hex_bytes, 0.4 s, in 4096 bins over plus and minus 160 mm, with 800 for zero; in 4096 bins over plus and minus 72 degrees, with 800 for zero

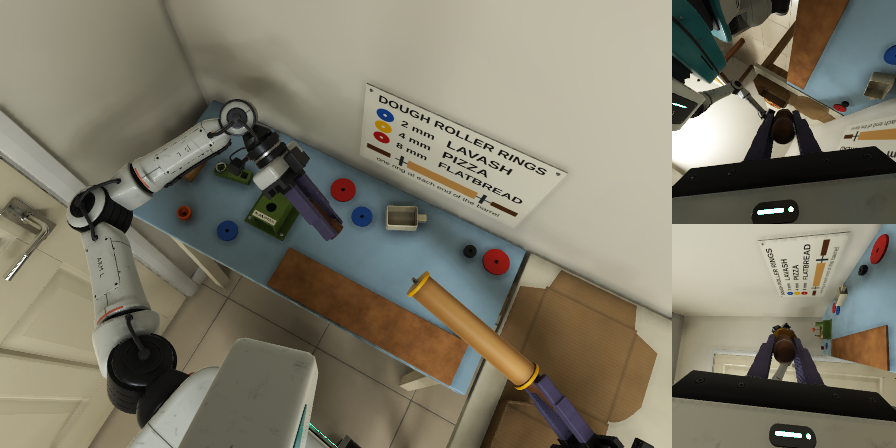R 352 902 39, -59 -16 79, -22 98 3, 33. L -9 863 318, 62 49 -61, 26 61 75, 33. Base. Camera 1130, 0 94 35, 100 0 0

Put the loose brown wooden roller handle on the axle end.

7F580B7FB8007FF809FFF555681AB58D471E81EFF3800800800
